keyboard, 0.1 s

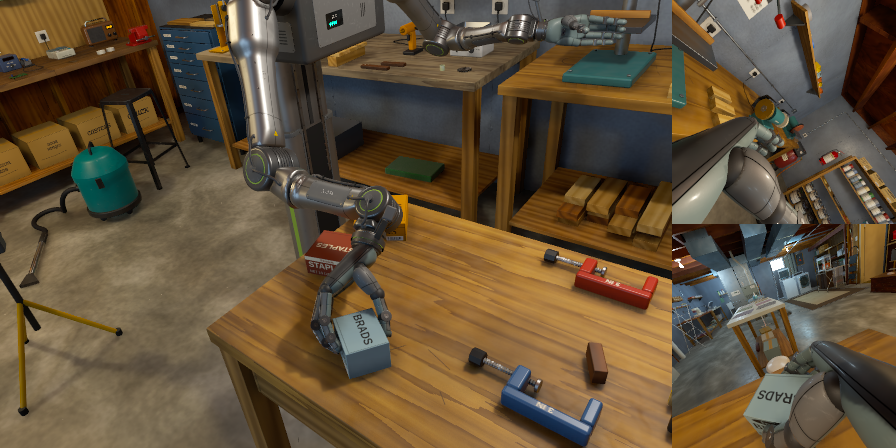R -36 610 587, 22 62 -75, -96 0 -28, 70, tips 19 12 148, 25 100 149, 5 100 149, -15 100 145, -32 98 130. L 727 370 1465, 37 -2 -93, -93 -8 -37, 114, tips 18 13 147, 25 -124 148, 5 -124 149, -15 -125 145, -33 -123 122. Camera 655, -7 54 84, 99 13 0

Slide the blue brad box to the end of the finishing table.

R> a9 w7 q4 x15
